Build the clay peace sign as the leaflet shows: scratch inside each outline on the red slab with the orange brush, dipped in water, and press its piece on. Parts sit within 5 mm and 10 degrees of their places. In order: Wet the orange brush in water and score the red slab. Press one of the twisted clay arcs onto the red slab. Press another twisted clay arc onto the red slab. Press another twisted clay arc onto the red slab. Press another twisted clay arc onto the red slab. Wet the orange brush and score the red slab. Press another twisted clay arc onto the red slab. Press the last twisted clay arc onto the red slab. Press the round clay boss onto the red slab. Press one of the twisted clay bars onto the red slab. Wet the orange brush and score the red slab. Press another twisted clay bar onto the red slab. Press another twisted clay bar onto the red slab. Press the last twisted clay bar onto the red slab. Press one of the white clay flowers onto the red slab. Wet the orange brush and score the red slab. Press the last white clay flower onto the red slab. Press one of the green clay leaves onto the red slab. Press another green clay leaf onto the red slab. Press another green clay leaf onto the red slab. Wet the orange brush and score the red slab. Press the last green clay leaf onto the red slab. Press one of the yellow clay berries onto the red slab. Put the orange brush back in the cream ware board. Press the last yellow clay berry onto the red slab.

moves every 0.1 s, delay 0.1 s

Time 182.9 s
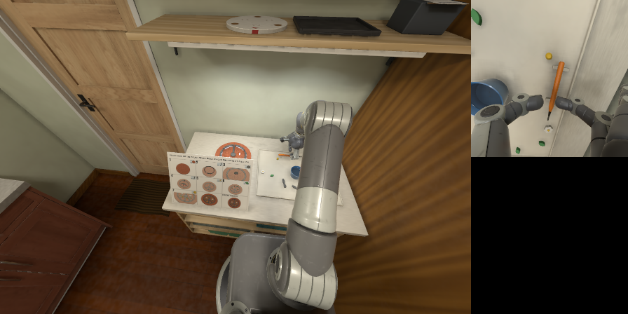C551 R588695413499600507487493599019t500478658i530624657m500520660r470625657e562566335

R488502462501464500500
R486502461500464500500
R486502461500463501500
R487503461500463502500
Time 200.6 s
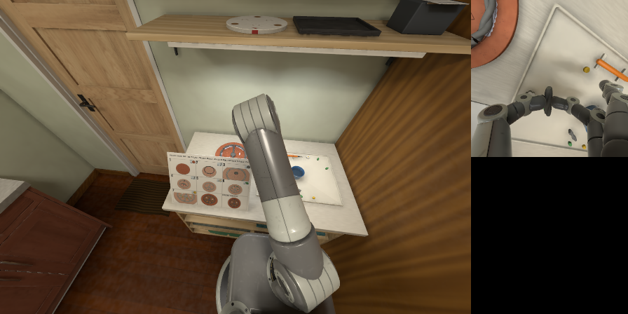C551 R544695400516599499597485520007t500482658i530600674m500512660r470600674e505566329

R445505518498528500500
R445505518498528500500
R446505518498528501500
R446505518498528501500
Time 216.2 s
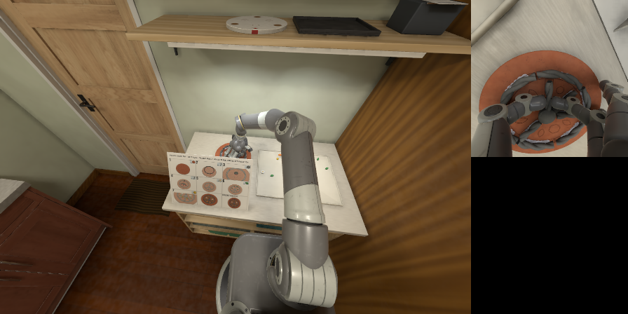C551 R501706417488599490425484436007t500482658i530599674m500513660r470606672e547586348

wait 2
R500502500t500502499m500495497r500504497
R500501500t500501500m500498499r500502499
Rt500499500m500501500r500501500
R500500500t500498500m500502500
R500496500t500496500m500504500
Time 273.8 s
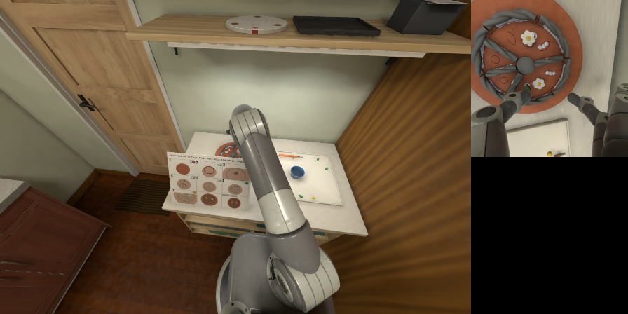C551 R512697431504599513532487594070t500452675i530623659m500546677r470623659e509578338

R500508500t500499500
R500505500
R500501500
hold
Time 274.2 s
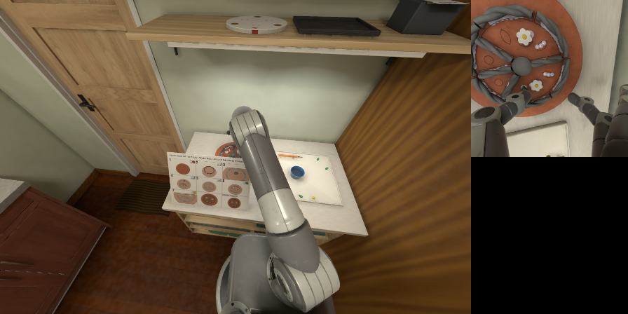C551 R512699432504599513532486594070t500453674i530624657m500546677r470624657e509579339

hold
hold
R501495500
R502490499t500503495m500496493
R509489498501498500500t500508489m500488483
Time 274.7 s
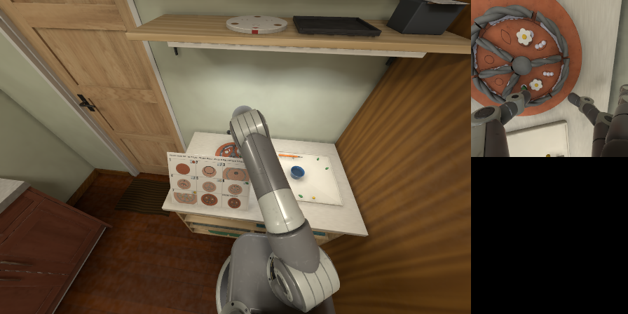C551 R512697432504599513532486594069t500453674i530625657m500545676r470624657e509577338

R519493497500495500500t500512484m500488484
R533497497499490500500t500511487m500489490
R544500495499487500500t500508492m500490497
R551501493500485500500m500487500
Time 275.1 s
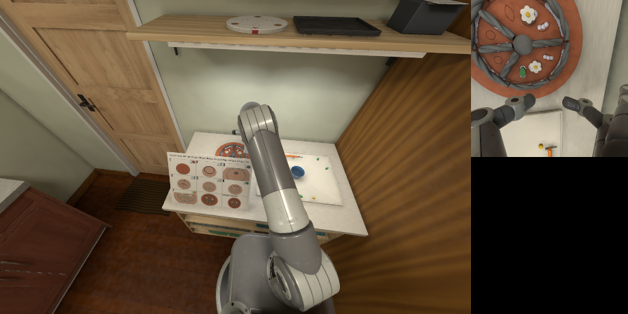C551 R526696430503599513519487597041t500466659i530625657m500530660r470624657e518573339

R555501493500484500500t500502500m500489500
R556501493499483501500t500502501m500495500
R557501493498483501500t500505502m500497500
R557501492499484500500t500507501
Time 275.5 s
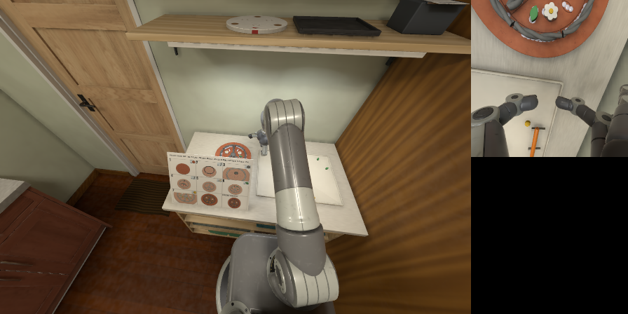C551 R550696427499599512493488599028t500469658i530625657m500521660r470624657e537569340

R556501493499484500500e537500500
R556500493499484500500t500505500e536503500
R556501493499484500500t500504500
R556502492499483500500t500501499m500499499
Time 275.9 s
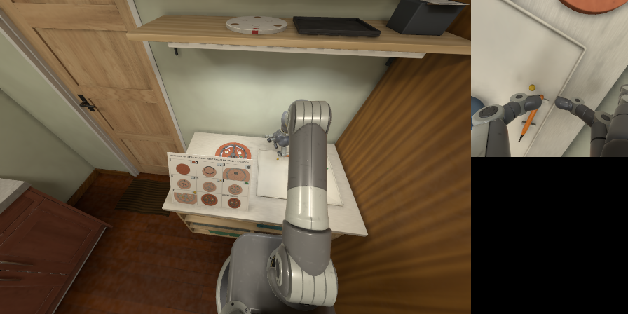C551 R575697423496599510468489594021t500476658i530625657m500519661r470624657e554570339

R557501493500483500500t500501499i500498501m500495498r500498501
R556501493500484500500t500502500i500500499m500500499r500500499
R556501493499484499500t500502499i500499501m500497499r500499501
R556501493499484499500t500502500i500502499m500502501r500502499
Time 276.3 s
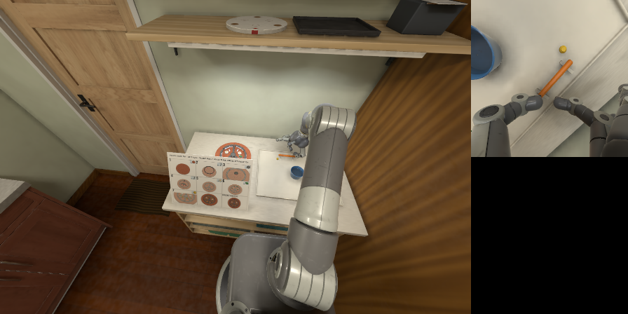C551 R600697420494599508445490583017t500477658i530624657m500517659r470624657e570576338

R556501493500484500500
R556501493500483500500
R555501493500484499500
R549502494500486499500
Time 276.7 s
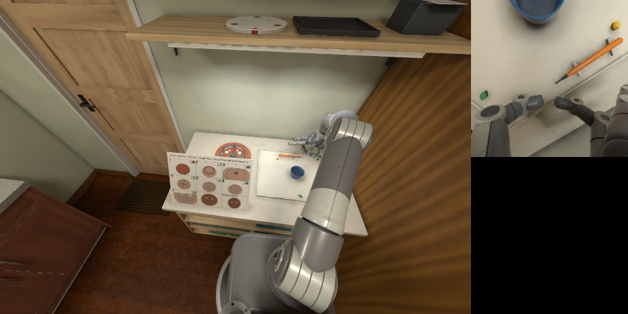C551 R624698417493600506425491566017t500478658i530625657m500518660r470625657e585585335

R541501495500488500500
R529501496500491499500
R517501498500495499500
R507500499
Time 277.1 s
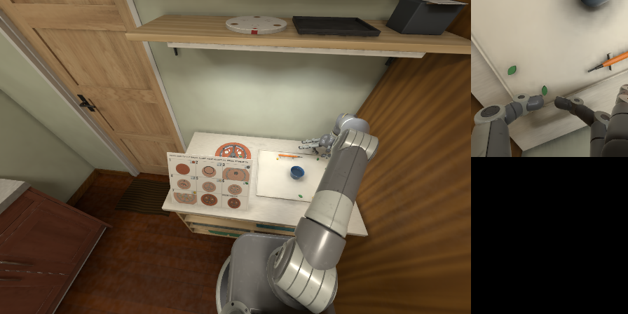C551 R638698415492600505417491555017t500478658i530625657m500519660r470625657e592594334

hold
hold
hold
hold
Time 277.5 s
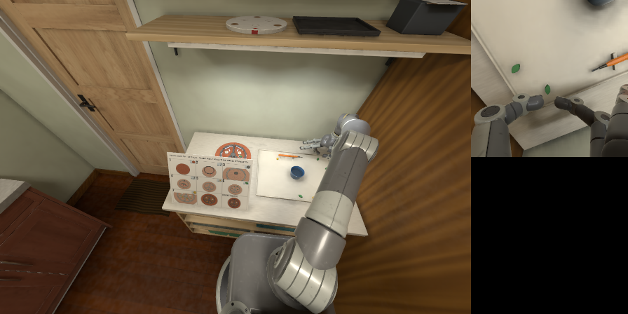C551 R638698415493600505417491555017t500478658i530625657m500519660r470625657e593594334

hold
R500505501500499500500
R500512501
R500519501
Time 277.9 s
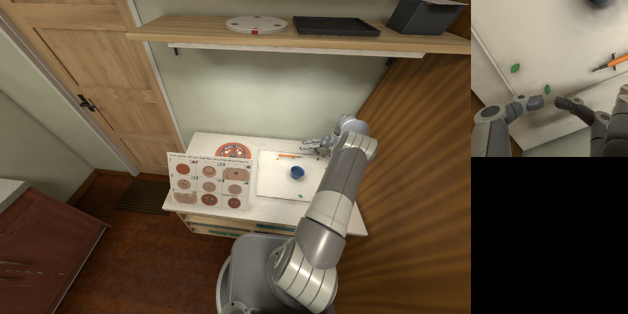C551 R638700415493600505416491554017t500478658i530625657m500519660r470625657e593596335

R500522501
R500516500
R499509500
R500503500
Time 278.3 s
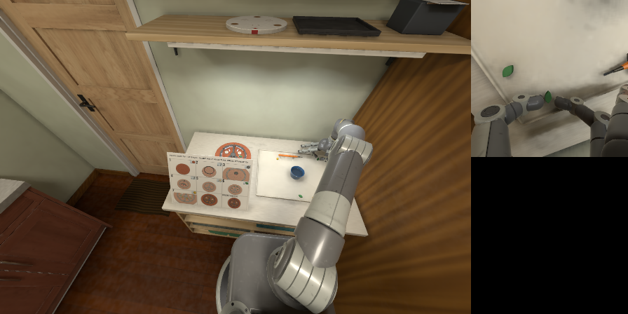C551 R638707415493600505416491554017t500478658i530625657m500519660r470625657e594601336

R500501500
hold
Rt500504500m500496500
Rt500505500m500495500
Rt500505500m500495500
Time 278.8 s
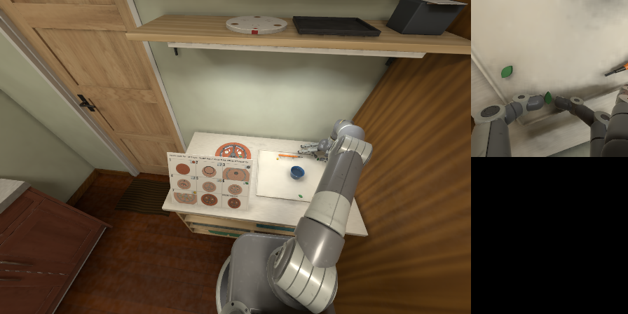C551 R638708415493600505416491554014t500480658i530625657m500517660r470625657e594601336

Rt500504500m500495500
Rt500504500m500495500
Rm500495500
Rt500499499m500498499
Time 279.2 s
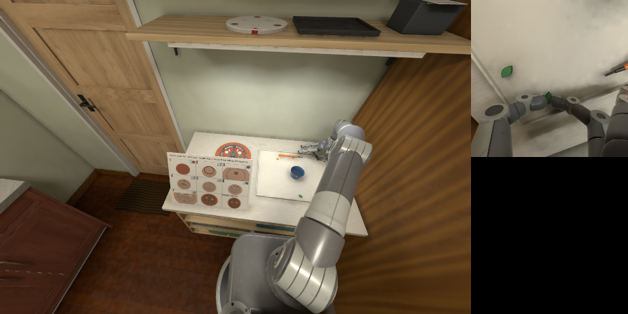C551 R638708415493600505416491554006t500484658i530625657m500513661r470625657e594601336

Rt500501498i500498502m500496497r500498502
Rt500502498i500493506m500495496r500493506
Rt500504498i500491508m500495497r500491508
Ri500491507r500491507
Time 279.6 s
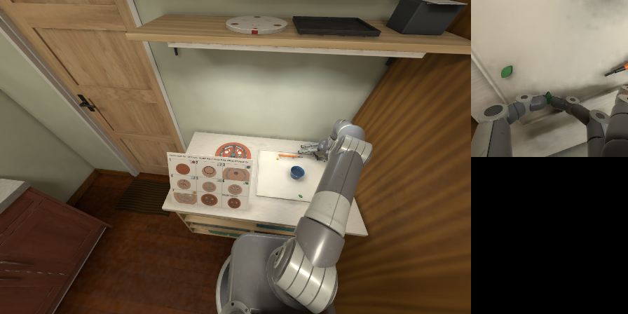C551 R638708415493600505416491554006t500483658i530621660m500512660r470621660e594601336

Ri500492506r500493506
Ri500494505r500495504
Ri500493505
hold
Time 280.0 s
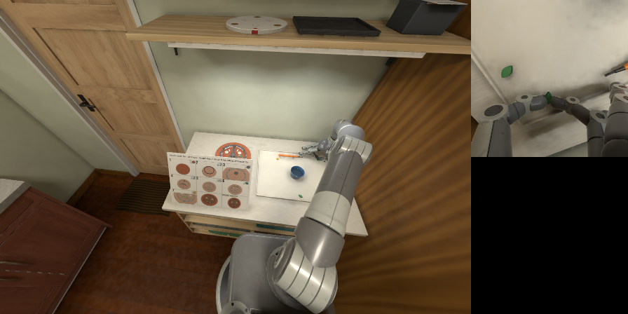C551 R638708415493600505416491554006t500483658i530612667m500512660r470612668e594601336

R500499500i500497502r500499501
R500493500
R498486500
R490481501
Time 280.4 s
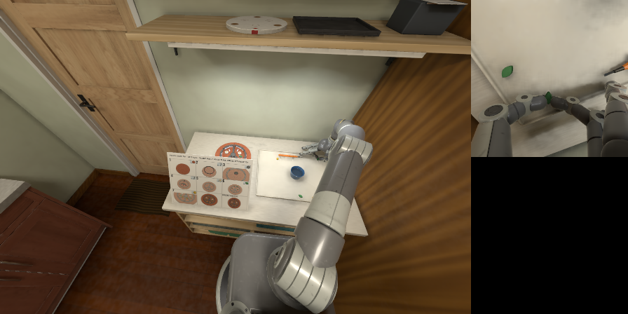C551 R638706415493600505416491554006t500483658i530608670m500512660r470610669e593598335

R479480503
R463487506
R450496507499501500500
R443500508
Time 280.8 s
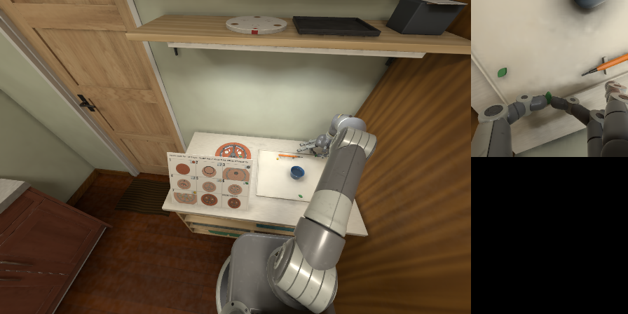C551 R626699417493600505416491554006t500483658i530608670m500512660r470609669e586587336

R442500508
R441500508500501499500e468482507
R441500508e466486508
R441499508499501500500
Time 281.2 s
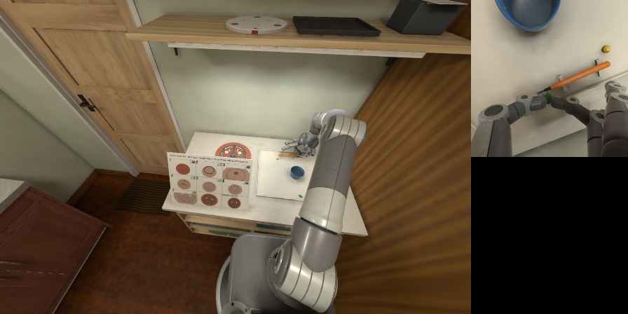C551 R600699421494600505417492555005t500483658i530608670m500512660r470609669e572579339

R442499508
R442500508
R441500508
R441500509500501500500
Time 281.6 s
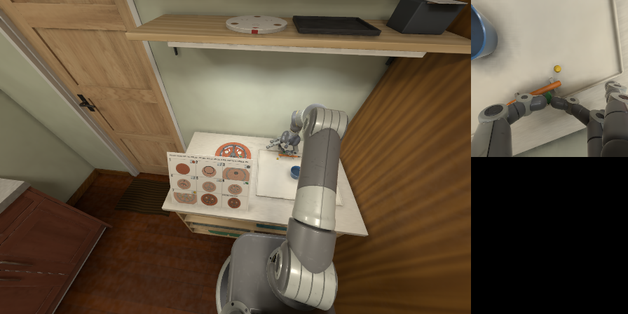C551 R574699425494600504418493556005t500483658i530608670m500512660r470609669e559576341

R441500508
R441500508499501500500
R441500508
R441501508500501500500
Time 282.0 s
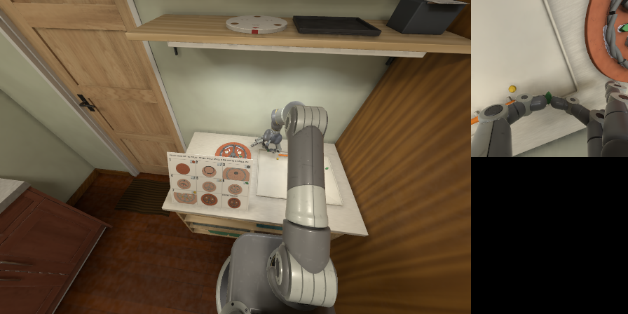C551 R548699429494600503419494558005t500483658i530608670m500512660r470609669e545577344

R441500508
R442500508500500499500
R442500508500501499500
R446500508
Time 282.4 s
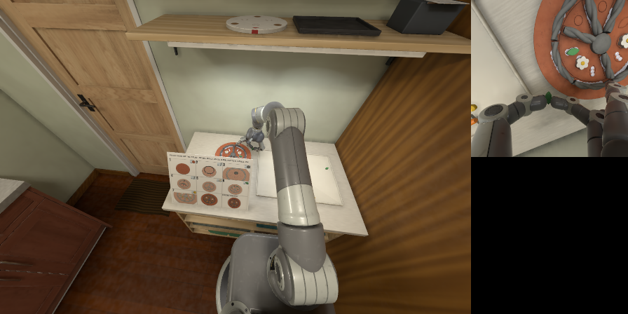C551 R522699432496600503419495559005t500483658i530608670m500512660r470609669e531581345

R453500507
R467500505
R480500503
R491499501
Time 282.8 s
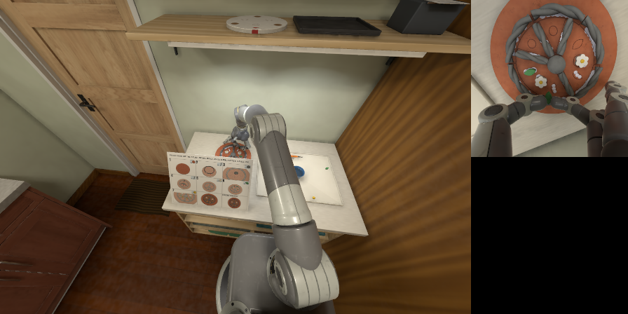C551 R504699435496600503420495559005t500483658i530608670m500512660r470609669e523586346

hold
R500500500
hold
R500500500500501500500
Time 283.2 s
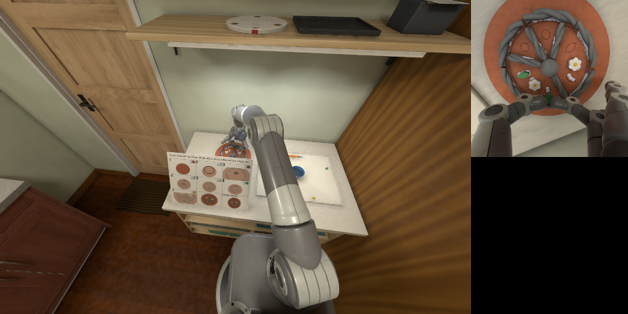C551 R503699435496600503420495559005t500483658i530608670m500512660r470609669e522586346

hold
hold
R500504500
R500509500
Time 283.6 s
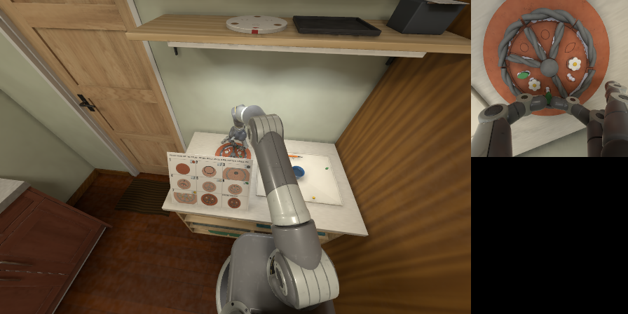C551 R503700435496600504420495560005t500483658i530608670m500512660r470609669e522586346

R500511500
R501510500
R501507500
R500505500t500503498i500499500m500496498
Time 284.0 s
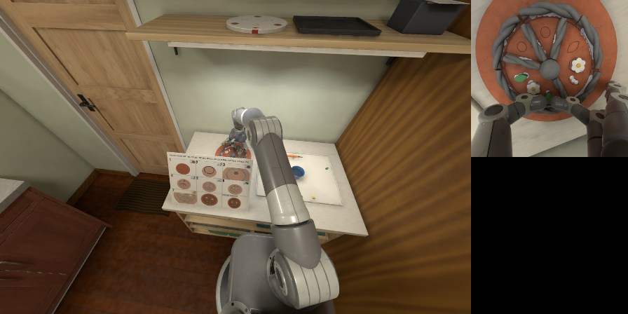C551 R503704435496600503420495560005t500483658i530608670m500512660r470609669e522589347

Rt500501500i500499500m500499500r500501500
Rt500499500i500501500m500501500
Rt500498500m500502500
Rt500496500i500501500m500504500r500500501
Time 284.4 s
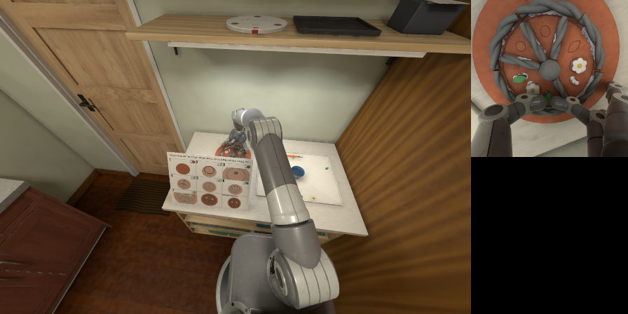C551 R503705435496600504420495560007t500483658i530609670m500512660r470609669e522589347

Rt500498500i500505496m500505500r500505496
Ri500506496r500506496
hold
Rm500502500
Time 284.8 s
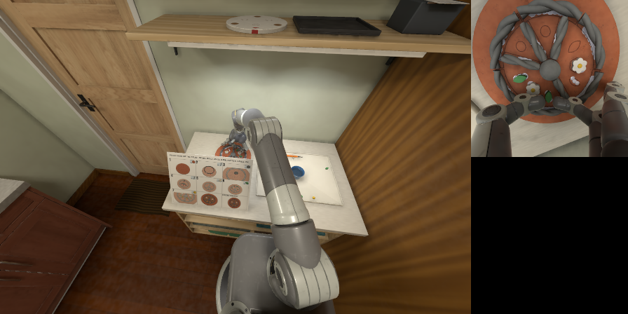C551 R503705435496600504420495560012t500480658i530611668m500516660r470612667e522589347

Ri500504497
Rm500502501
hold
Rm500502501
R500499500
R500495500
R499490501t500496500i500504497m500506501r500503498
